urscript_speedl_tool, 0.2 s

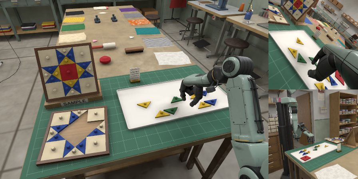R 246 506 548, -1 100 0, -57 0 82, 12, tips 20 34 149, 20 79 150, 8 52 89, -14 48 80. Base. Camera 583, 0 63 78, 100 0 0

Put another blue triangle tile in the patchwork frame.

speedl(in_tool([-0.229, -0.052, 0.003, -0.01, 0.02, 0.50]), a=5)
rq_move(228)
set_thumb([0.000, 0.000, 0.000])
set_index([0.000, 0.000, 0.000])
set_middle([0.000, 0.000, 0.000])
set_ring([0.000, 0.000, 0.000])
set_base([0.000, 0.000, 0.00])
